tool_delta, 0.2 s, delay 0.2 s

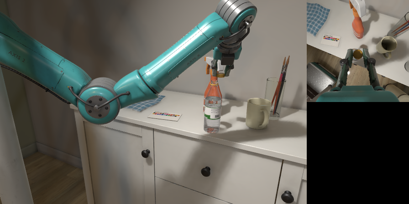R 214 167 755, 8 74 66, 99 0 -13, 27. Camera 388, -1 33 94, 100 3 0

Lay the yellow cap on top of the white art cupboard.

R449551501489501511473
